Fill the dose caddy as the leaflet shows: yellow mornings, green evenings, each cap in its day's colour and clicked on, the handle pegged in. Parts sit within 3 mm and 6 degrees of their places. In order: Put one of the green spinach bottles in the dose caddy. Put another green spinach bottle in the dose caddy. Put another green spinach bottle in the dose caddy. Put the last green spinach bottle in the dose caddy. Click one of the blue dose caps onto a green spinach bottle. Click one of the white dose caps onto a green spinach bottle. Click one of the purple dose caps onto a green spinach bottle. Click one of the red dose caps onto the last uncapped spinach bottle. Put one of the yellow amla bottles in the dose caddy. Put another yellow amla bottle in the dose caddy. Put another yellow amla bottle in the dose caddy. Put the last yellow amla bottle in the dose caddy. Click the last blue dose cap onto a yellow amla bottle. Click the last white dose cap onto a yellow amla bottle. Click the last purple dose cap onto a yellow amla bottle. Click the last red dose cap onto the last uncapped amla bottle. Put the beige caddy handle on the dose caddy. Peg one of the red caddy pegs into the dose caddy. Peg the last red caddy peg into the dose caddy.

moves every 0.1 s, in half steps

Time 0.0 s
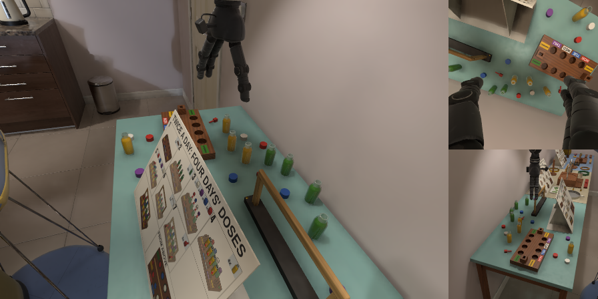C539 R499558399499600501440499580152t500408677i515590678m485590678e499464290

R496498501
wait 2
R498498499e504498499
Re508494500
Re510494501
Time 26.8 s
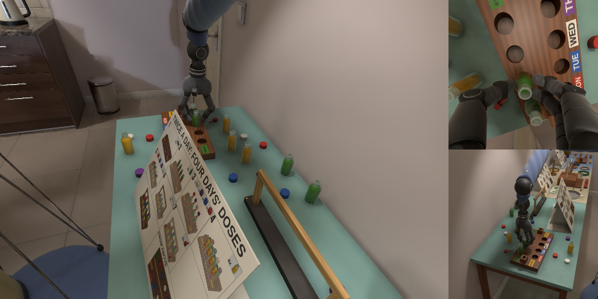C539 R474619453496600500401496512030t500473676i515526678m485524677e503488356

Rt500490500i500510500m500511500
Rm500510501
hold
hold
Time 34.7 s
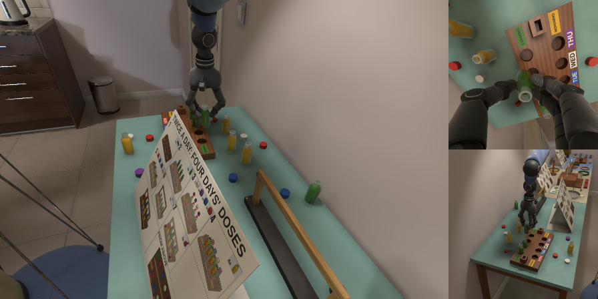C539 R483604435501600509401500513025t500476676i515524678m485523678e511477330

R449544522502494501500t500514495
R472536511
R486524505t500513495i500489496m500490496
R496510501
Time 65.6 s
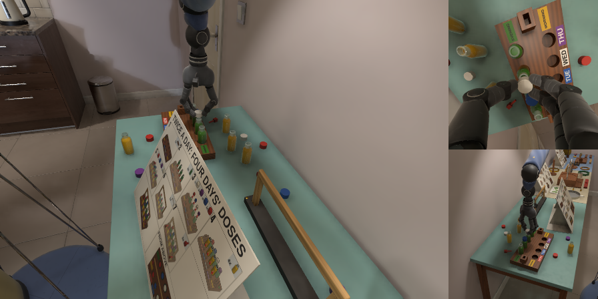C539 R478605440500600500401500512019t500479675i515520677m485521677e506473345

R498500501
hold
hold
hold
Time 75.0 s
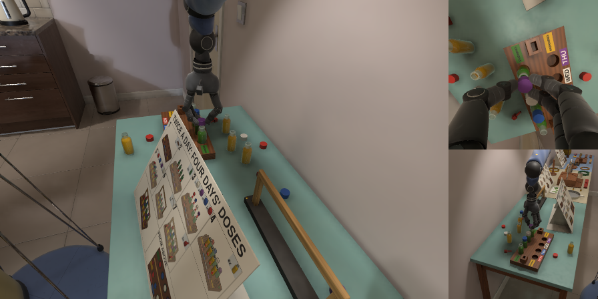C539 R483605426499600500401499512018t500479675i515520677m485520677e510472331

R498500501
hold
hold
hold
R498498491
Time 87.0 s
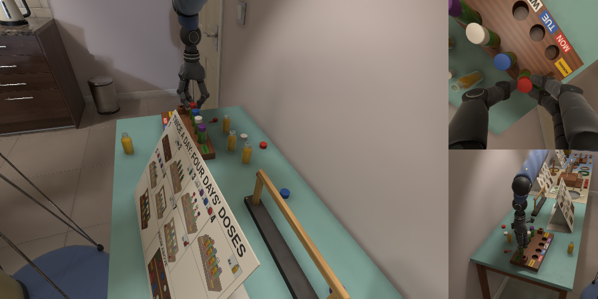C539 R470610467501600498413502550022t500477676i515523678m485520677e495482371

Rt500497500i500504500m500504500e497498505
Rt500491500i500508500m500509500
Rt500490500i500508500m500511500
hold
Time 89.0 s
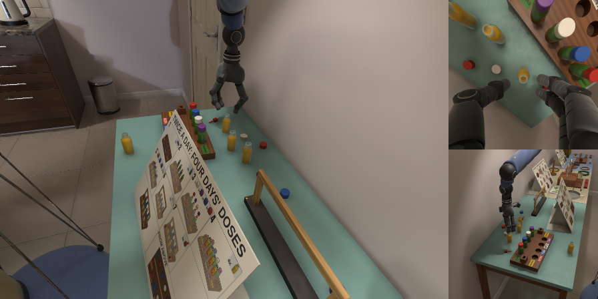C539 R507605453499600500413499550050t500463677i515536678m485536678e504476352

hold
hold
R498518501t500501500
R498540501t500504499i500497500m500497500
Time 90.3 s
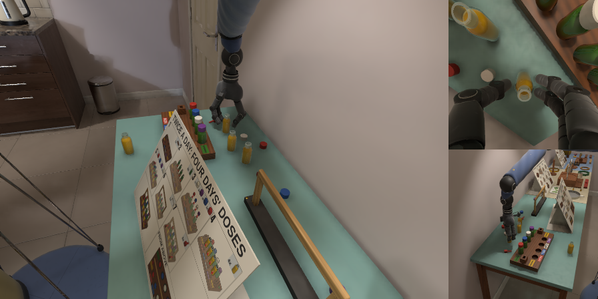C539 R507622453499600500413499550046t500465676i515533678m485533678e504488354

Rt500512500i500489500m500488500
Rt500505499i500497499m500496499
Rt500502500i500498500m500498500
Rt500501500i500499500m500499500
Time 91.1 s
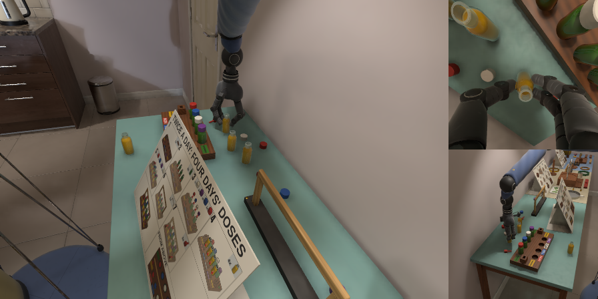C539 R507622453499600500413499550028t500474676i515525677m485524678e504488354

Rt500514496i500489497m500489497
R498494501t500520492i500484495m500485494
R491476502e497488505
R483456504t500519493i500484495m500485495e500474500
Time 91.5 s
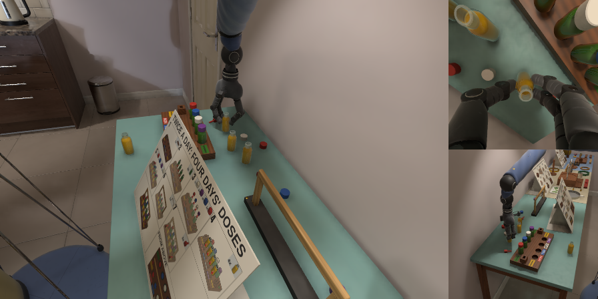C539 R506620453499600500413499550025t500477675i515524677m485523677e504486354

R461434506t500518493e497466503
R444418510e494454507
R429418512i500485495
R424420513
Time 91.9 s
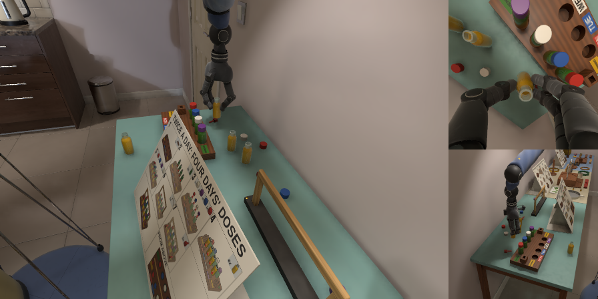C539 R494603455500600501413499550025t500477676i515524677m485523677e503476354

R418430512t500517494m500486496
R412440512e486466521
R404458510i500485496e477450533
R399478507e476460535
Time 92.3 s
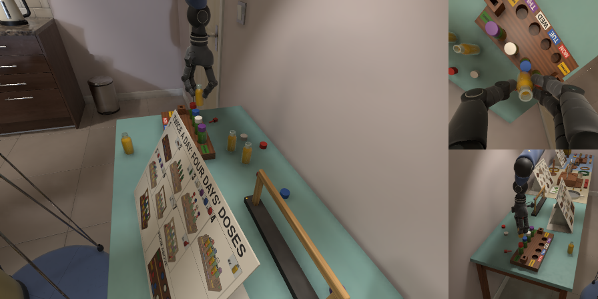C539 R475593458500600501413499550025t500476676i515524678m485523678e500467358

R397504506e480494538
R401528507t500516495i500487496m500487496
R411548510t500515495m500488496
R422560513i500488496
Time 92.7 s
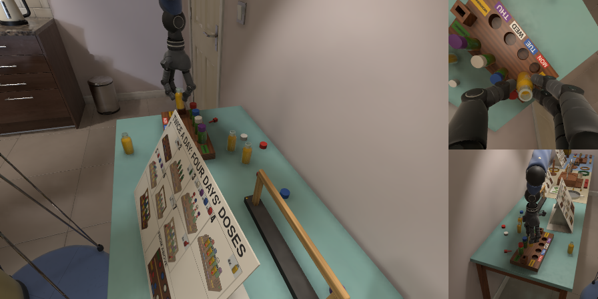C539 R455600459499600500413499550025t500476676i515524678m485523678e496469366

R441562512t500514495m500489496
R463556507t500513495i500489496
R481540501m500490497
R492524500e498518506
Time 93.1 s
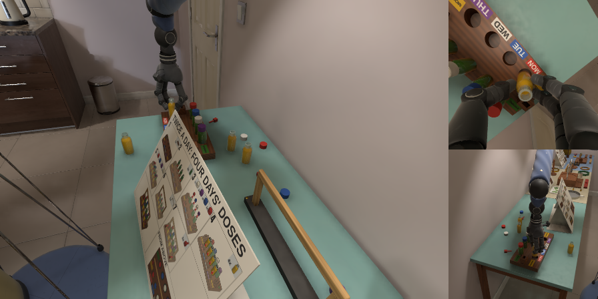C539 R448611460499600500413499550025t500476676i515524678m485523678e494478373

R496510501e496508507
hold
hold
hold
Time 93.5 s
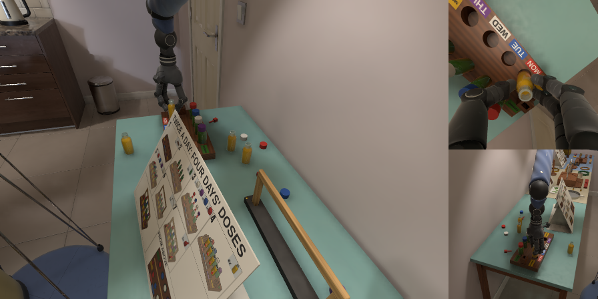C539 R448612461499600500413499550025t500476676i515524678m485523678e493479373

R496500499501500502500
R496504499503500505500
R496516499
R496526499
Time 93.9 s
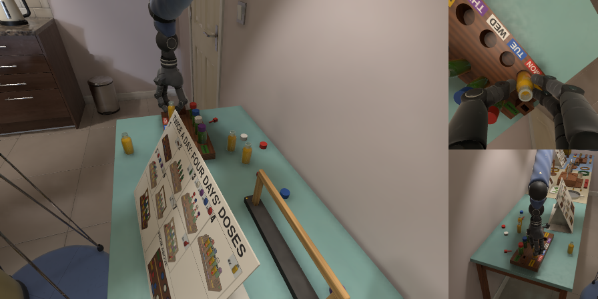C539 R448615460497600501413497550025t500476676i515524678m485523678e494481372

R496528501
R498522501
R498510501
hold
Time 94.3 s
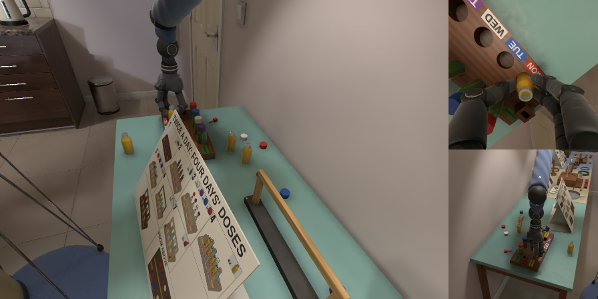C539 R448619461497600501413497550025t500476676i515524678m485523678e494484373

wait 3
R498500501
hold
hold
R498498501t500511496i500491497m500492497
R498496501t500504499i500497499m500497499
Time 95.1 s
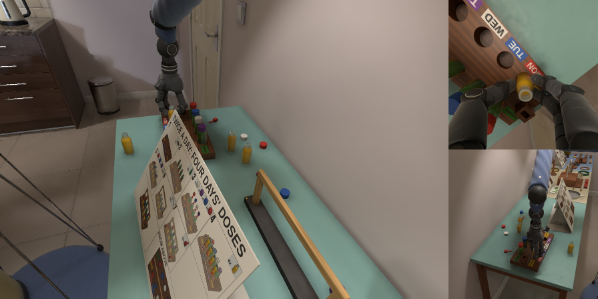C539 R448619461497600501413497550026t500476676i515524678m485523678e494484373

Rt500499500i500501500m500501500
R496496501t500498500i500502500m500502500
Rt500497500i500503500m500503500
Rt500496500i500504500m500504500
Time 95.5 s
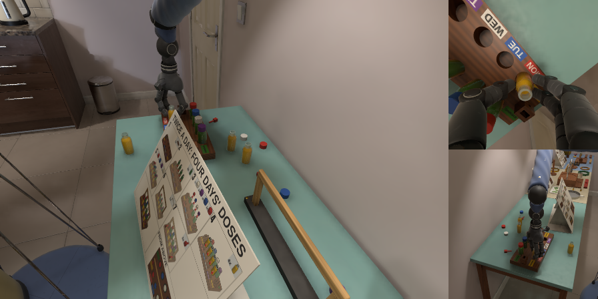C539 R448619461497600501413497550031t500472676i515527678m485526678e494484373

Rt500489500i500510500m500511500
Rt500491500
hold
hold
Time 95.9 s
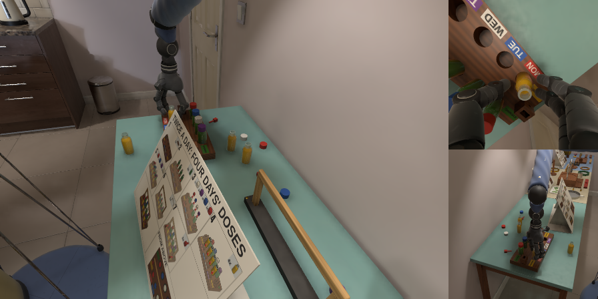C539 R448619461497600501413497550050t500463676i515536678m485535678e494484373

R498476499
R501454498e502470494
R508436492e506454483
R519428484500496500500
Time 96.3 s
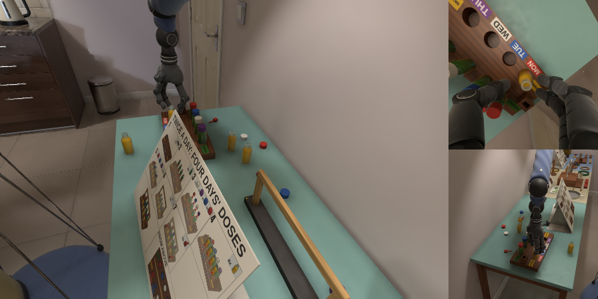C539 R449609459497600502413497549051t500463676i515536678m485536678e495478370

R538438473500492500500
R555454463498488499500
R572470454498484499500
R581480451498482499500e524474440
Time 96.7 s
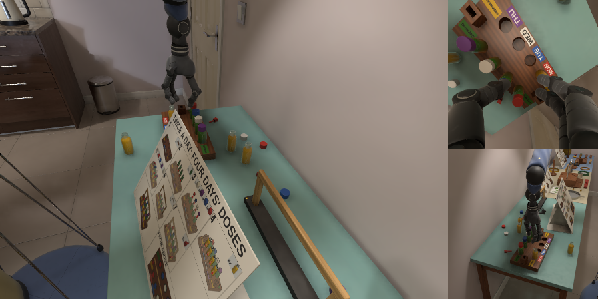C539 R463600451497600501408497540051t500463676i515536678m485536678e500470359

R584486447499482498500
R584488447499482498500
R584492447501482498500
R586492448501482498500e521490435
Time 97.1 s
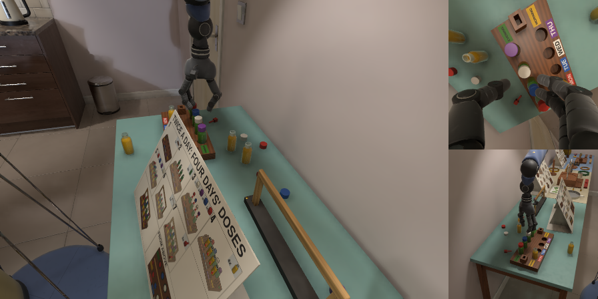C539 R482599440498600501404498527051t500463676i515536678m485536678e505466344

R586496446498482499500e514484446
R584500447498482499500
R581506449499484498500
R579510450501488498500
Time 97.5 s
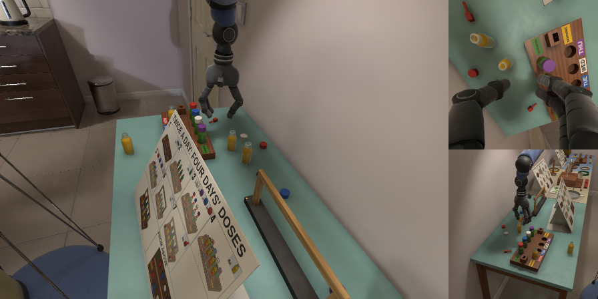C539 R498599430498600501401498516051t500463676i515536678m485536678e508463332

R567518457501494498500
R552522468501496498500e508514477
R530520481
R515514491
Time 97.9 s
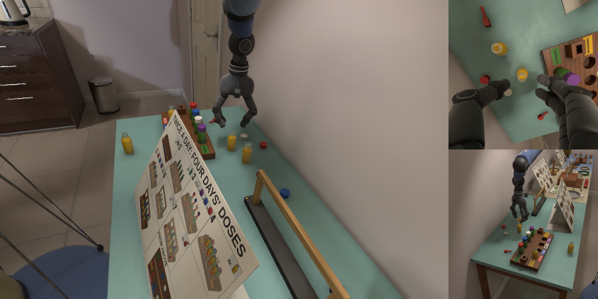C539 R511605422499600501401499512051t500463676i515536678m485536678e510465325

R503506497
R498500499
hold
hold
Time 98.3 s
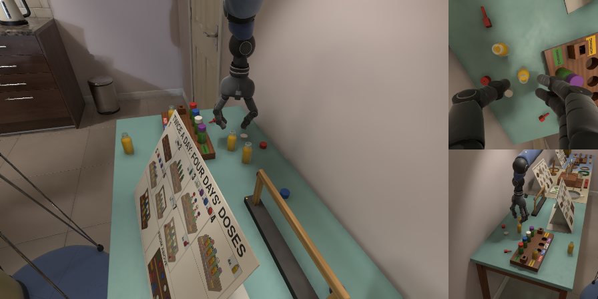C539 R511605422499600501401499512051t500463676i515536678m485536678e511466325

R498516499t500502500i500497500m500497500
R498538499t500504500
R498560499t500502500m500498500
R498568501t500505499i500496499m500496499e501544521
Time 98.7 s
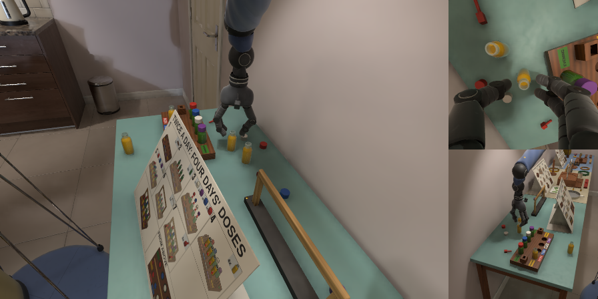C539 R512615422499600501401499512046t500466676i515533678m485534678e511471327

R498556499t500499500i500500501m500499500e499534518
R496532501m500501500e501530511
R498510499t500498501i500501501m500501501e501516502
Re502512501
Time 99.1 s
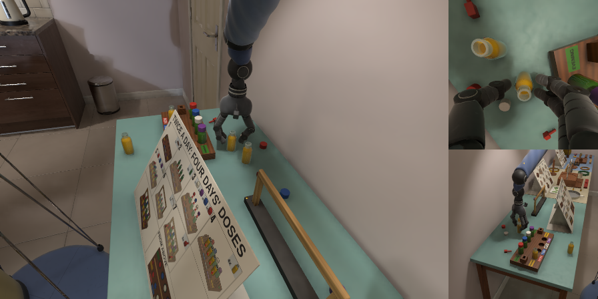C539 R511622422499600501401499512046t500465676i515534679m485533678e511476329

hold
hold
Rt500505500i500495500m500495500
Rt500512500i500488500m500489500
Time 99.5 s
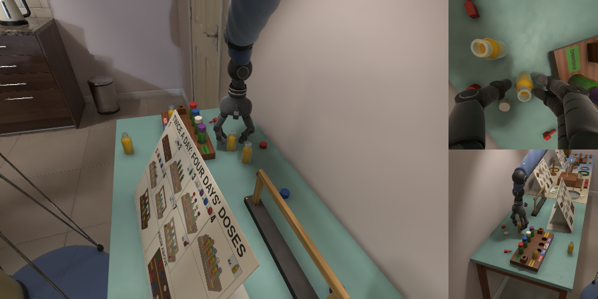C539 R512622422499600501401499512041t500467677i515531679m485531678e511477329

Rt500506499i500495499m500495499
Rt500503500i500497500m500497500
Rt500504499i500497499m500497499
Rt500511497i500491498m500492498
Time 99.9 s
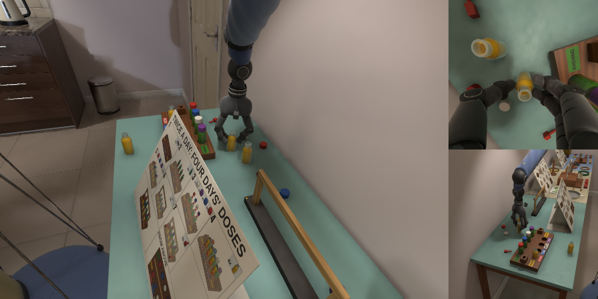C539 R512622422499600501401499512029t500474676i515526678m485525678e511477329

Rt500518494i500486496m500486496
Rt500516494m500488496
R496494501i500487496
R489476503t500514495
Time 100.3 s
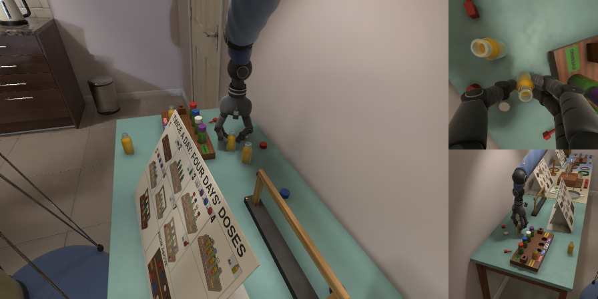C539 R511622422499600501401499512026t500476676i515524678m485524678e511477329

R480452507m500489497
R461428517
R440418526e489454518
R430416531498500499500t500515494i500486495m500488496
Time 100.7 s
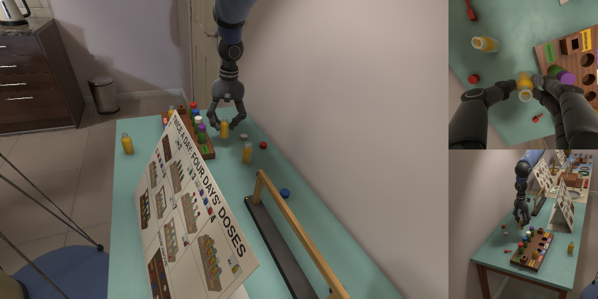C539 R502607426500600501401500512026t500476676i515524678m485523678e510469329

R424420532
R417428532
R412438535
R404456535e484480547
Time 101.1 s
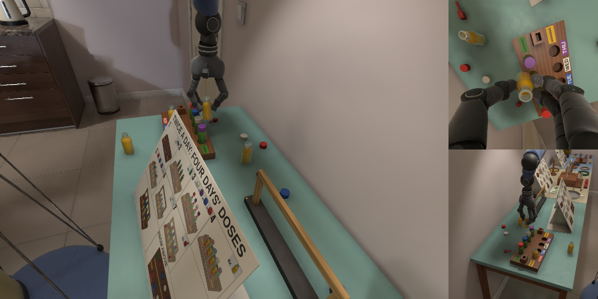C539 R484593433500600501401500512025t500476676i515524678m485523678e507460335

R398476536e481490557
R397500539e482508563
R401526538e483528566
R409546539e482540570
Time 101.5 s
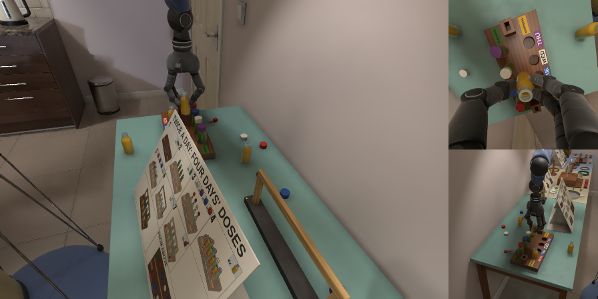C539 R466594440500600500401500512025t500476676i515524678m485523678e503460349

R421560535e480548569
R442564526
R461560517
R479544509
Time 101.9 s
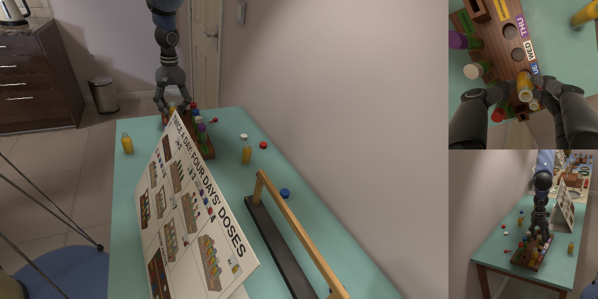C539 R452609446499600500401499512025t500476676i515524678m485523678e499471361

R491526504
R496510501
R498502499
R498498499
hold
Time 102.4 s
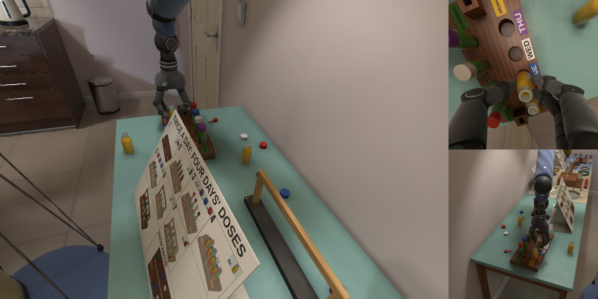C539 R452612446499600500401499512025t500476676i515524678m485523678e499474363

hold
R500502500501500502500
R502510499503500505500
R501520498501500504500
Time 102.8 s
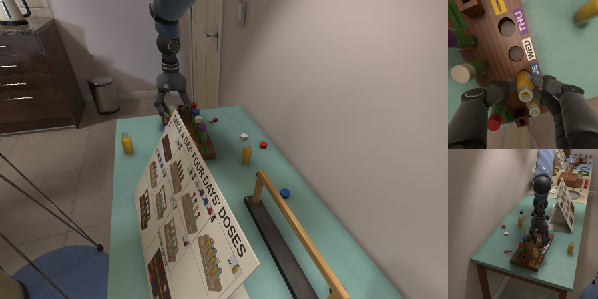C539 R452614446497600501401497512025t500476676i515524678m485523678e500475361

R498526499
R496528501
R498522501e498516506
R498512501e499510504
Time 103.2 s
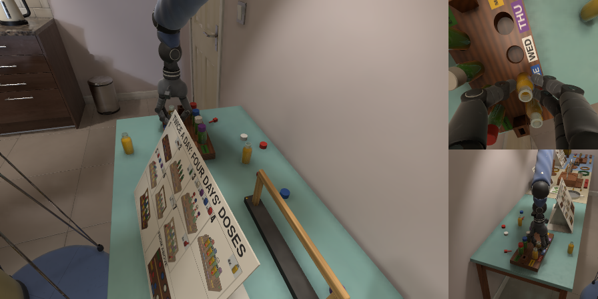C539 R452619446496600501401496512025t500476676i515524678m485523678e500479362

Re499504502
R496498499
hold
Rt500512496i500490497m500490497
R498496501t500504499i500496499m500497499
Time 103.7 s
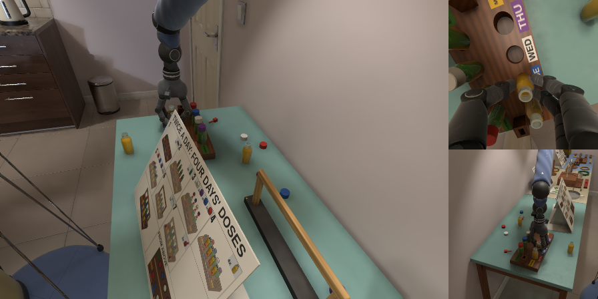C539 R452619446496600501401496512025t500476676i515524678m485523678e500479362

R498494501t500499500i500501500m500501500
Rt500498500i500502500m500502500
Rt500497500i500503500m500503500
Rt500496500i500504500m500504500
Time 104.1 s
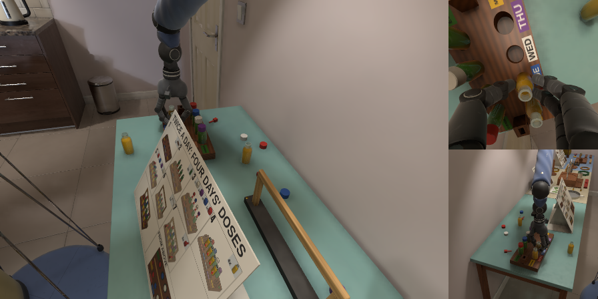C539 R452619446496600501401496512031t500473676i515526678m485526678e500479362

R498496499t500490500i500510500m500511500
Rm500509500
hold
hold
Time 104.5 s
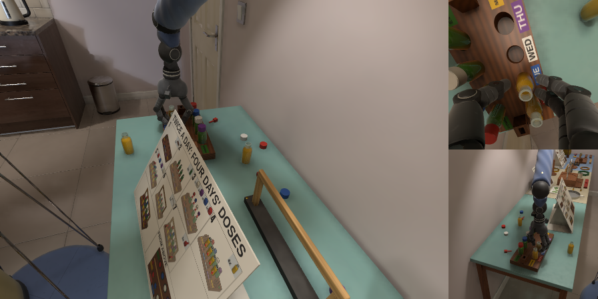C539 R452619446496600501401496512049t500464676i515535678m485535678e500479362

R498474499
R501448498
R510430494
R524428488e508454469
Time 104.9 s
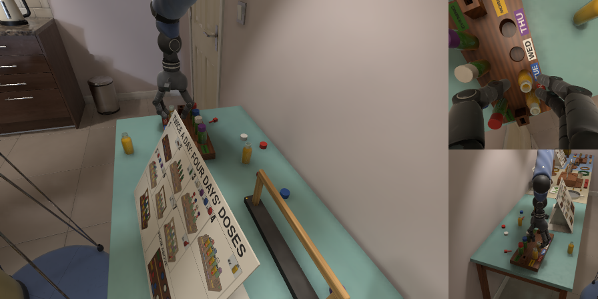C539 R453610446497600501401496512050t500463676i515536678m485536678e501473359

R548438475e514456452
R568454462e520466437
R585470452e525480426
R591482445498500499500e523486425
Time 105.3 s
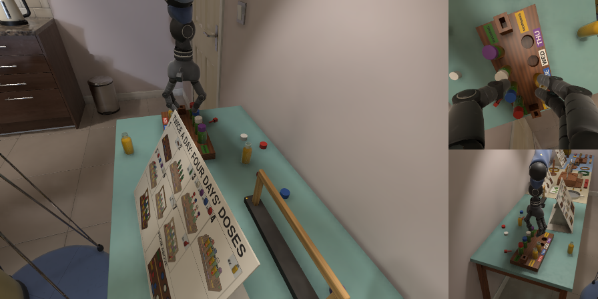C539 R467600438496600502401496512050t500463676i515536678m485536678e505465346

R593488444499500498500e521490427
R591492443e518492430
R591492443
R593492444499500498500
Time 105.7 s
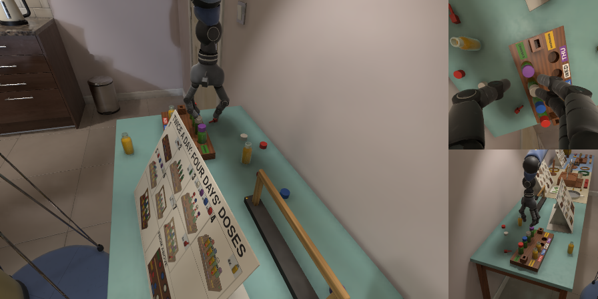C539 R488598426497600501401497512050t500463676i515536678m485536678e509462329

R593496444
R593500444e509498442
R591506443
R588508446
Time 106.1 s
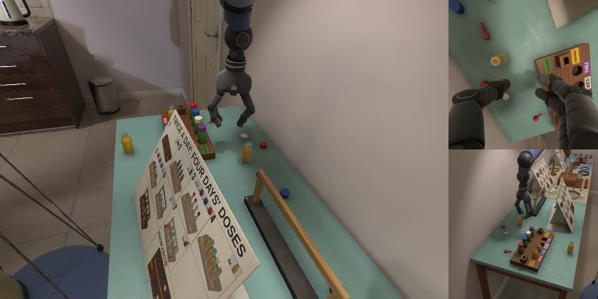C539 R509599413498600501401498512050t500463676i515536678m485536678e511462316

R576516454499500496500
R559522462
R537522477e504512486
R518518488
